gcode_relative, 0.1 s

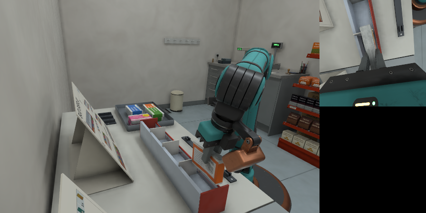R 714 138 149, -11 -26 -96, -93 37 0, 17. Base. Camera 1144 365 455, -67 -67 -33, -72 70 3

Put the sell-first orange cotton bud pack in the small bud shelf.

G91 G1 X-0.2 Y0.2 Z-7.2 A-0.7 B0.5 C0.0 S16.5
